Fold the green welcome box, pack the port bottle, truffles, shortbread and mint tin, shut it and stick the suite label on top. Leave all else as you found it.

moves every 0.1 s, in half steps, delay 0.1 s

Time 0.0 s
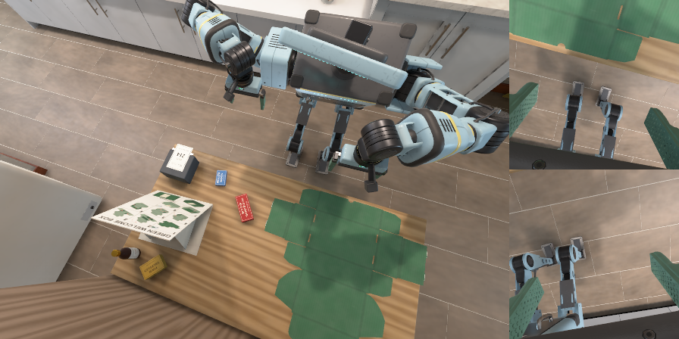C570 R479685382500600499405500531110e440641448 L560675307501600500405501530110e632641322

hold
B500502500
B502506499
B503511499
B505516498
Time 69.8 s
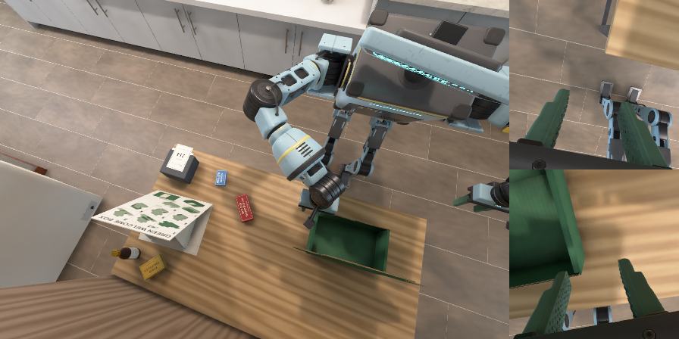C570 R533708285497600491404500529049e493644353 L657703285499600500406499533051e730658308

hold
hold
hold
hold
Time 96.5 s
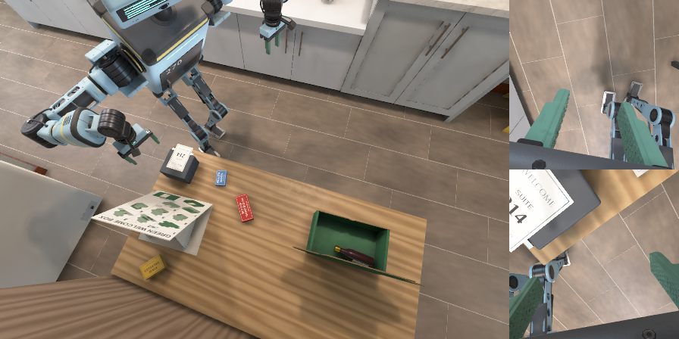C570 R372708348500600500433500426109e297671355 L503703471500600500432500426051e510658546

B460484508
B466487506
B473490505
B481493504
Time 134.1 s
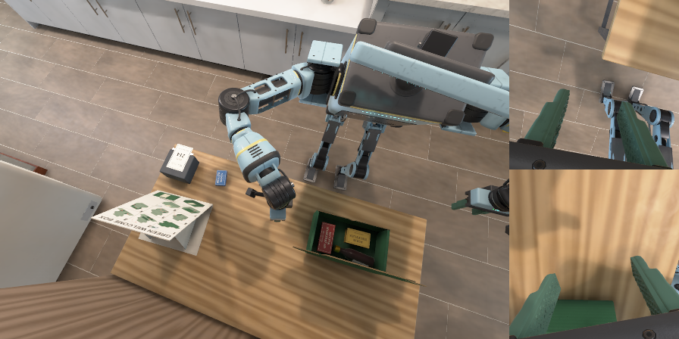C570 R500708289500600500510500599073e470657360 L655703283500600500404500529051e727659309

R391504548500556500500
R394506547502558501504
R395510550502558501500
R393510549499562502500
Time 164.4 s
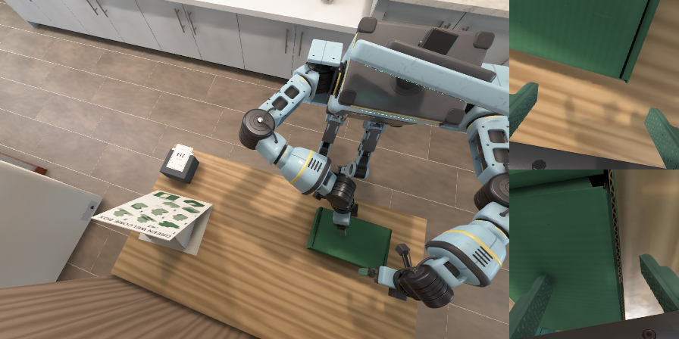C570 R564722277527592473531518593090e489655337 L586712230491600499595509469110e648656282

R501512503 L594470522
R501508503 L594476532
L593480538
R501508503 L585482538
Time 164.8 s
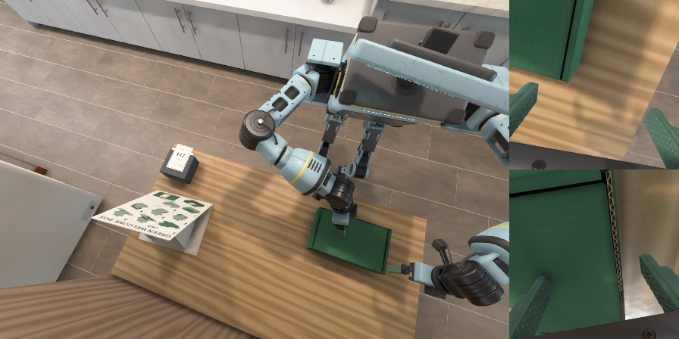C570 R564724277527592472531519593090e489656336 L606706234490600499595509469110e671649282

L552490523
L517496507
hold
hold
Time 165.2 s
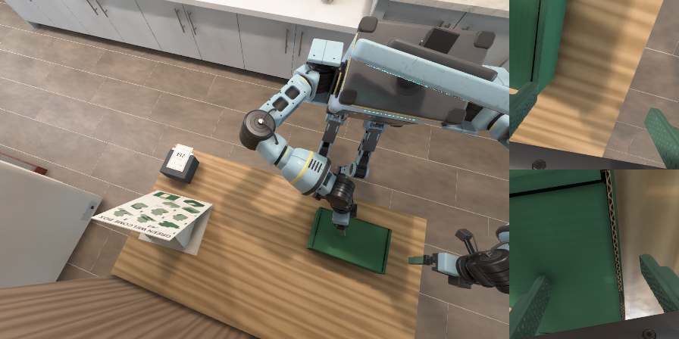C570 R564724277527592472531519593090e489656337 L618703239490600499595509469110e685647285

R496462502501500503497
R483422503496502507500
R449420512483504511489e472446546
R412450528477506516486
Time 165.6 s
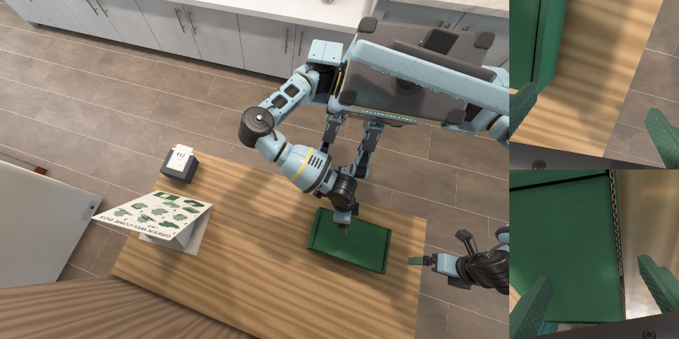C570 R562716277525592471531521593087e488651338 L618703239491600500595509469110e685647285

R394470540477506516500
R393480544481506514495
R396488548483504511500e434512603
R396492551486504510496e438520610
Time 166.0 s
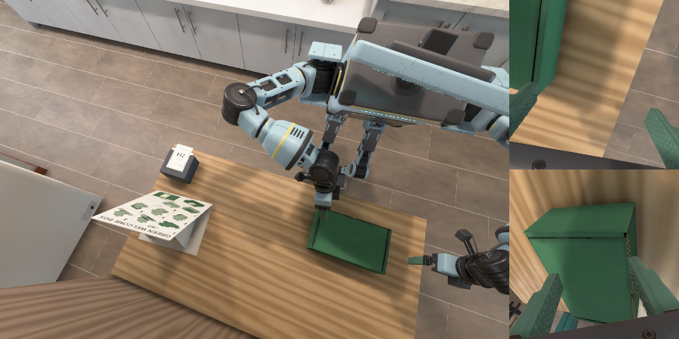C570 R541708285513588455532539586068e474647357 L618703239491600499595509469110e685647285

R397494554489504509500e445532615
R396496555490504508497e455542621
R398498555488504507500e463560627
R399500558489502509496
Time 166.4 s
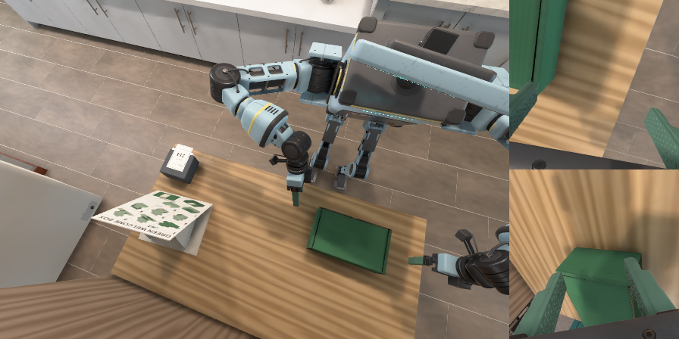C570 R521706296507585447531548582061e463654383 L618703239491600499595509469110e685647285

R400500560489502509500 L500500500
R401500562490504508497
R401500562490504508500
R402502560490504508496e531566619
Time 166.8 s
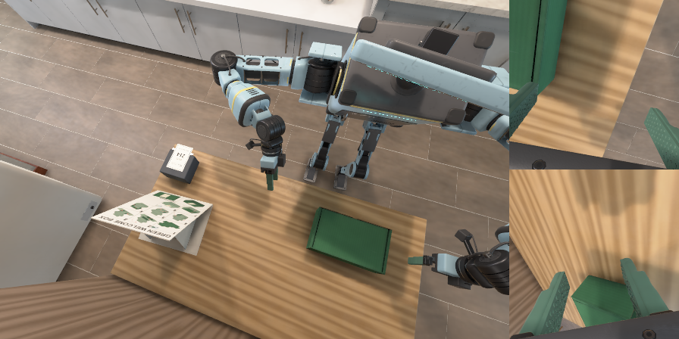C570 R497706311500579439529558576054e461669412 L618703239491600499595509469110e685647285

R401502562490504508500e541564612
R403502563490504508497e549562600
R403502565490504508500e554554589
R405504567490502508496e555546575
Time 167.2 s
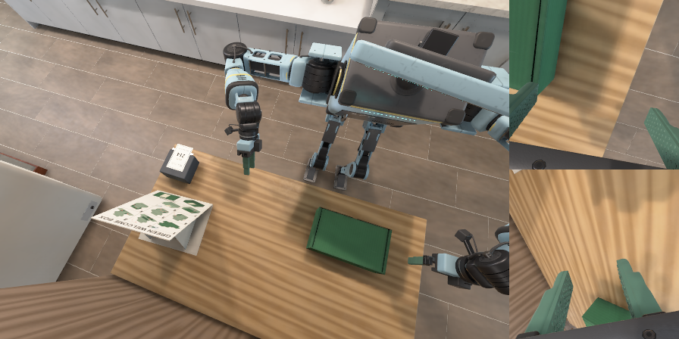C570 R475706325494574433528566570047e470683437 L618703239491600500595509469110e685647285

R405506567490502508500e555540565
R403506565489504509500e550534551
R405506567489504509500e547524546
R407506568487504508500e542506542
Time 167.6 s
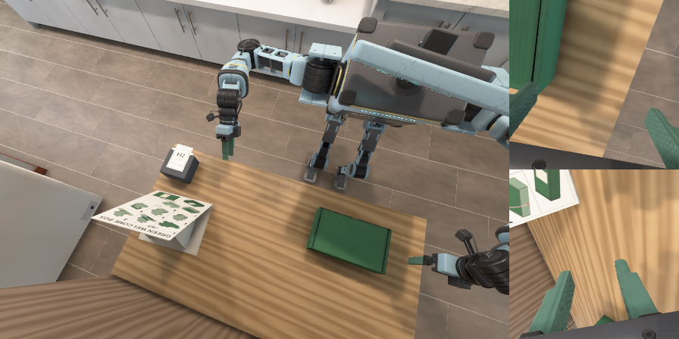C570 R455708340488568427525573564043e482692451 L618703239491600499595509469110e685647285

R406508569487504508500e535510531
R404510568489504509497
R405512567485504512500e522512514
R406514562482504512500e516514508
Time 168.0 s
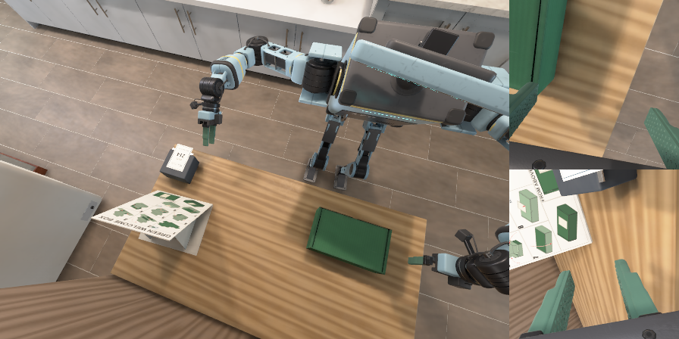C570 R434709356482560422522580556042e490695458 L618703239491600499595509469110e685647285

R409522543478506514500e506514499
R417526524477508516500e497510493
R448518509488506511500e496504495
R483506501497502505500e498504496
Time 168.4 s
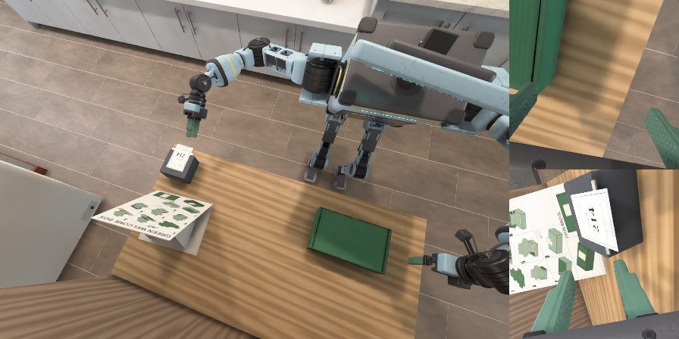C570 R415714366473544414515590542040e491698458 L618703239491600499595509469110e685647285

hold
R502500501
R500504500
R489516498500502500500
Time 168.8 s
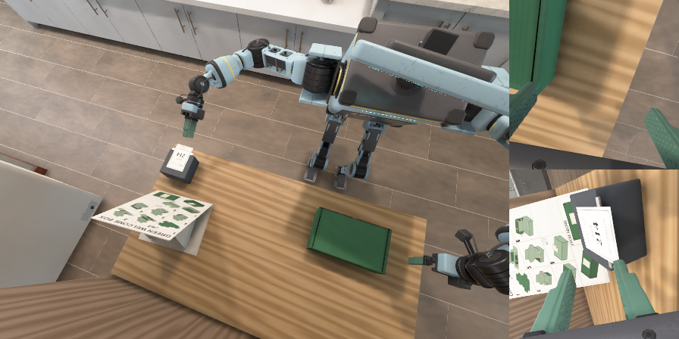C570 R412714366472542414513591540040e491698458 L618703239491600499595509469110e685647285

R478530493
R476534486500502500500e482500483
R477532477500504500500e478486486
R481528471e476488482
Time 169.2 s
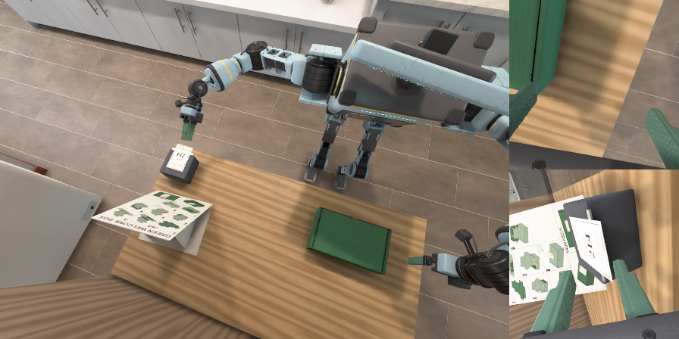C570 R409720365471542414514591540040e489699455 L618703239491600499595509469110e684647285

R488522468500500500476
R493508478
R497498493
R500496500
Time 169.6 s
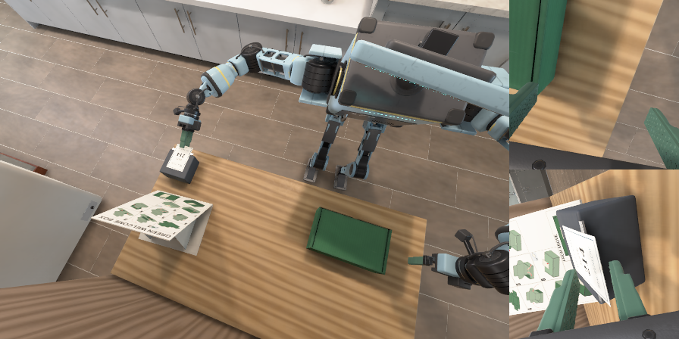C570 R405724359470542414514591540024e484698451 L618703239491600500595509469110e684647285

hold
hold
R500500500500500500484
hold
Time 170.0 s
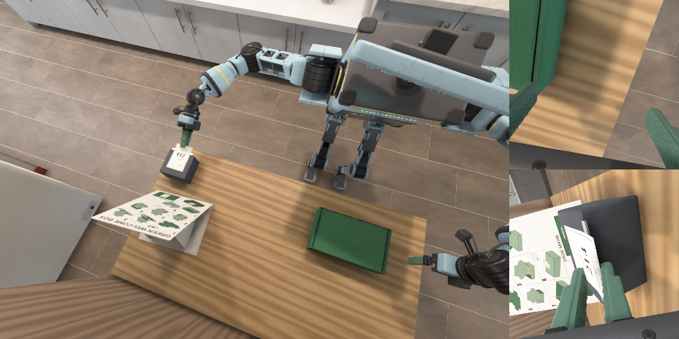C570 R405724359470542414514591540016e484697451 L618703239491600499595509469110e684647285

hold
hold
hold
hold
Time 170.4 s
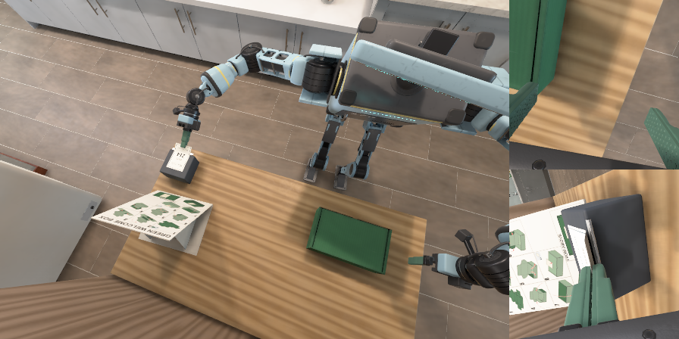C570 R405723359470541414514591539000e484697451 L618703239491600499595509469110e685647285

R507458522
R513414538504498498500
R523404542508492496500
R533420527512482489500e494460508
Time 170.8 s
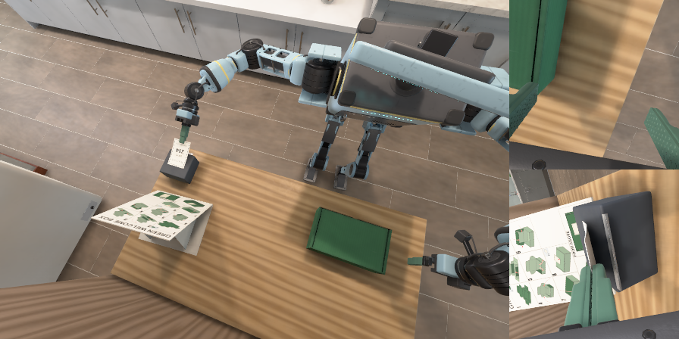C570 R407714362470542414514591540000e486693455 L618703239491600500595509469110e684647285

R557446502523476484500e487460498
R585464480531472482500
R605472465532478485500
R611476456531486489500e489456498
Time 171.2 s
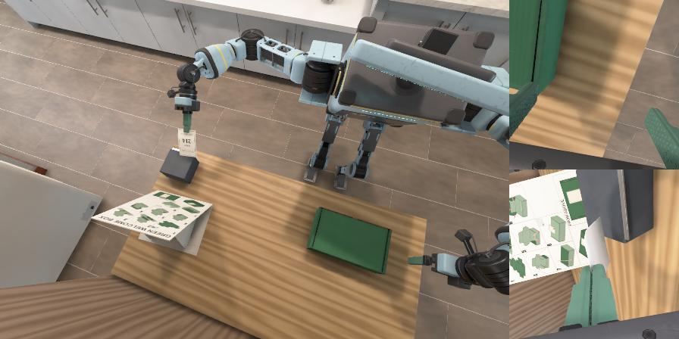C570 R419700364489557419516582556000e484683456 L618703239491600499595509469110e684647285

R609478448529490496500e488466492
R606480446524494499500
R604482442521498502500
R602482441518500505500e470476466
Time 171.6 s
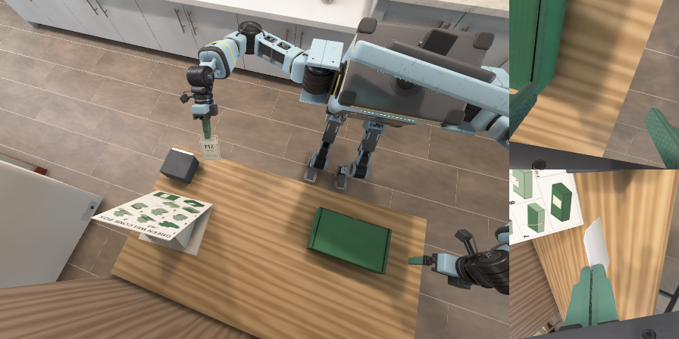C570 R440696354497572431514569571000e481674454 L618703239491600500595509469110e684647285

R600480440517502507500e461480450
R597480437514504507500e453482433
R597482435512506508500e448486412
R595482433508506510500e447490395
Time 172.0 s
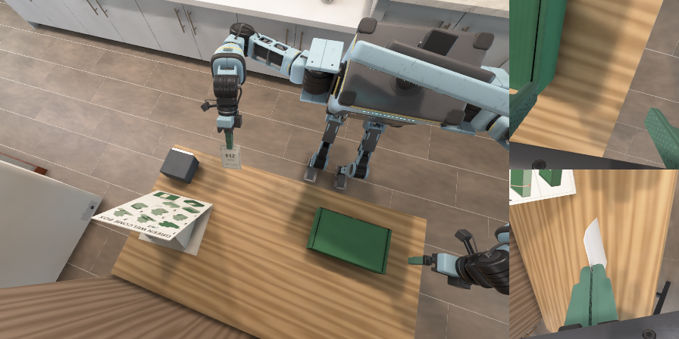C570 R464691339492582443513557581000e473669444 L618703239491600500595509469110e684647285

R596484432508506510500
R596484432507506512500
R596486432504508512500
R596486432502508511500
